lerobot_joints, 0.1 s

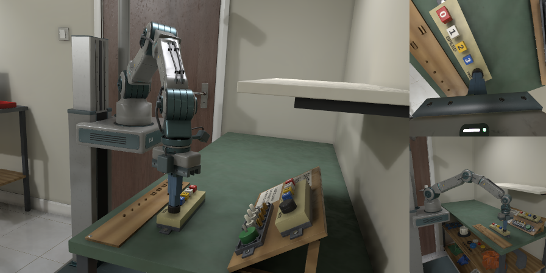R joints 48 61 -10 63 10 57 -127, 457 -533 860, 1 -1 -100, 93 -37 1, 0. Torso joints 535. Base. Camera 710 -1198 1164, -27 94 -20, 96 28 6
{"j1.pos": 48.3, "j2.pos": 60.7, "j3.pos": -10.1, "j4.pos": 62.7, "j5.pos": 10.4, "j6.pos": 56.8, "j7.pos": -127.3, "grip.pos": 0, "t1.pos": 535.0, "forward.pos": 0.0, "left.pos": 0.0, "turn_left.pos": 0.0}

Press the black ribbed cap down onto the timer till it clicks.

{"j1.pos": 48.4, "j2.pos": 62.1, "j3.pos": -9.9, "j4.pos": 62.0, "j5.pos": 10.4, "j6.pos": 56.5, "j7.pos": -127.3, "grip.pos": 0, "t1.pos": 534.3, "forward.pos": 0.0, "left.pos": 0.0, "turn_left.pos": 0.0}
